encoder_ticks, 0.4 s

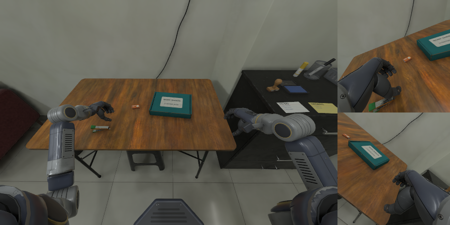R joints 89 53 -78 119 57 -69 11, 450 -289 172, 16 12 -98, 97 16 17, 70, tips 15 4 124, 21 89 126, 4 89 125, -12 89 121, -28 91 109. L joints 58 34 -40 91 44 -72 0, 556 326 118, 16 -31 -94, -99 -9 -14, 40, tips 15 -19 124, 21 -75 126, 4 -74 125, -12 -75 121, -28 -77 109. Torso joints 528. Base. Head 0 48. Camera 111 0 637, 67 0 -74, 0 -100 0
3066,2649,1161,3405,2698,1264,2169,70,15,4,124,21,89,126,4,89,125,-12,89,121,-28,91,109,2706,2438,1591,3086,2554,1224,2052,40,15,-19,124,21,-75,126,4,-74,125,-12,-75,121,-28,-77,109,528,0,0,2048,2048,2595

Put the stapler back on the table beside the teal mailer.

3066,2649,1161,3405,2698,1264,2169,70,15,4,124,21,90,125,4,88,125,-12,89,121,-28,91,109,2750,2526,1654,2975,2620,1136,2020,41,15,-19,124,21,-74,126,4,-75,126,-12,-75,121,-28,-77,109,528,0,0,2048,2047,2595
